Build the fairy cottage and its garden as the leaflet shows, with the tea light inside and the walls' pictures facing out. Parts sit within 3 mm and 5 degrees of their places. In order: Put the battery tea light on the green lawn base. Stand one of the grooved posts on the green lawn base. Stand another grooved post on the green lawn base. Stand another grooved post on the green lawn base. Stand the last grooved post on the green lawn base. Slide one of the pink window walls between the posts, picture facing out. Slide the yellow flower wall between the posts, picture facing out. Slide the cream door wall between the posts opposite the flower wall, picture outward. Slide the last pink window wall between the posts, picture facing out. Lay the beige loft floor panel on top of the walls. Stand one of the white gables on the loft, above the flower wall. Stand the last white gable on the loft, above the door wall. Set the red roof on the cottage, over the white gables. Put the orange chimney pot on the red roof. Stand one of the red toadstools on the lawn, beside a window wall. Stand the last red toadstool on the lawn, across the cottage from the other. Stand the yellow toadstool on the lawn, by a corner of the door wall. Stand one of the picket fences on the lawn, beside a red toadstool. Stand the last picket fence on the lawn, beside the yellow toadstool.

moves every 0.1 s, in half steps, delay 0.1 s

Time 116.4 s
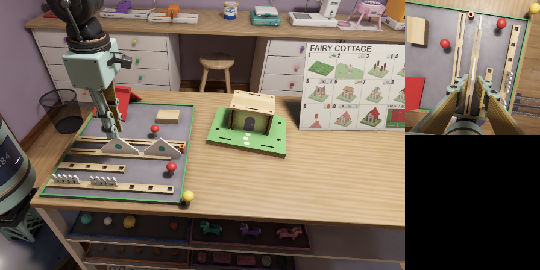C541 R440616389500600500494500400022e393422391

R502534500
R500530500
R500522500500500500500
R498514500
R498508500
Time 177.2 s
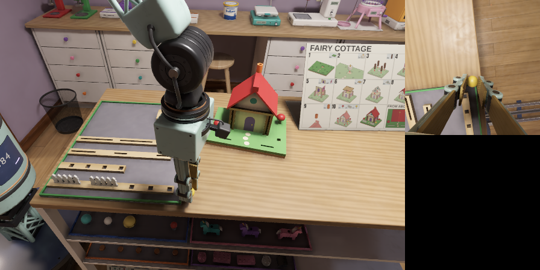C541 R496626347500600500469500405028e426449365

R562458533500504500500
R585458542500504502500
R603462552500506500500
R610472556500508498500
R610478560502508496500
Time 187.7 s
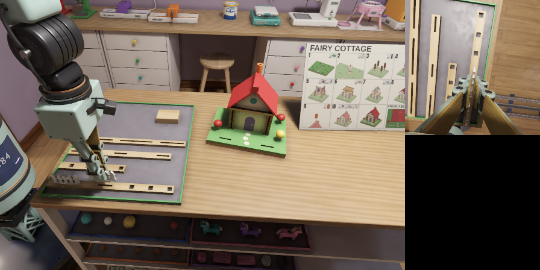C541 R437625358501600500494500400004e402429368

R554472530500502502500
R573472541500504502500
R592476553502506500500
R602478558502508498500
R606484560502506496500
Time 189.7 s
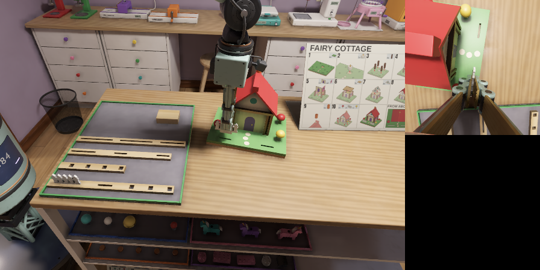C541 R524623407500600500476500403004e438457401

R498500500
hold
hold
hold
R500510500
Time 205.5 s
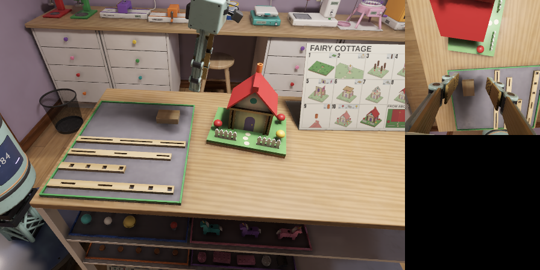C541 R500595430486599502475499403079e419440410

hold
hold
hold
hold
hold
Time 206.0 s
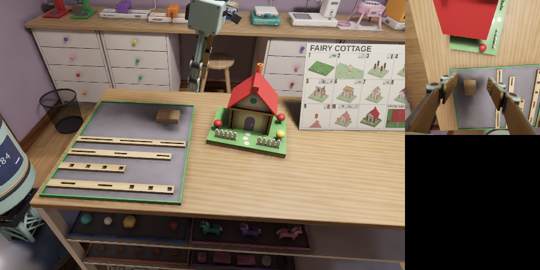C541 R500595431485599503475500403080e419441411

hold
hold
hold
hold
hold
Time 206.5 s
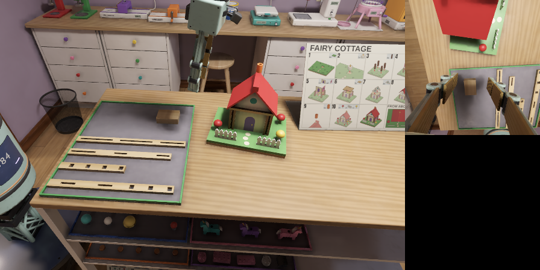C541 R500595431485599504475500403080e420441411

hold
hold
hold
hold
hold
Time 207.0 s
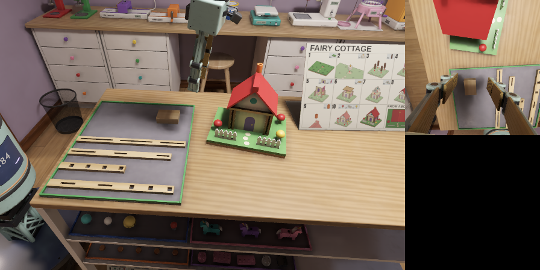C541 R500596431485599504475500403080e420441411

done
